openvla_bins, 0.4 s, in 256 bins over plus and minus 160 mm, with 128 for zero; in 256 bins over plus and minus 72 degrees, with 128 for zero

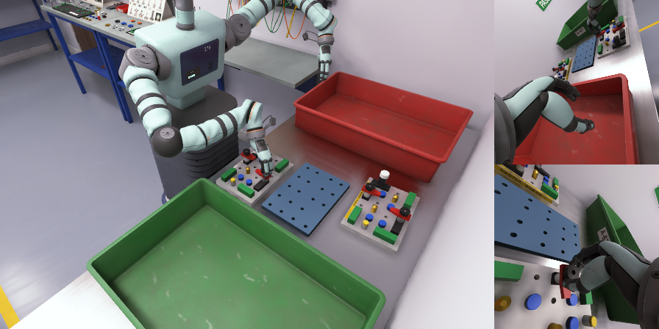R 62 20 1026, 4 74 67, 30 63 -72, 23, tips 13 19 105, 20 55 105, 5 55 105. L 308 -372 1241, 3 74 67, -2 -67 74, 50, tips 13 -8 104, 20 -70 105, 5 -71 105. Base. Camera 783, -3 -74 -67

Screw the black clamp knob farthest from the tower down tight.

128 128 128 127 87 92 108 128 124 128 128 134 128 128 134 128 128 128 128 128 128 128 158 128 128 128 128 128 128 128 128 128 128 128 128
